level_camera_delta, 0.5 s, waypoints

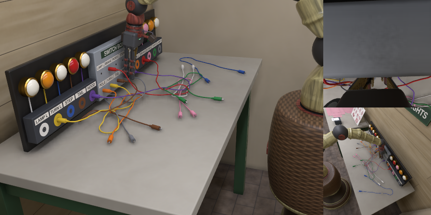R -147 466 1370, -16 98 6, 36 0 93, 12. Base. Camera 1331, -2 42 91, 100 4 0

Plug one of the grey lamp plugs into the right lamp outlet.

R488492505503500505494 B500500500
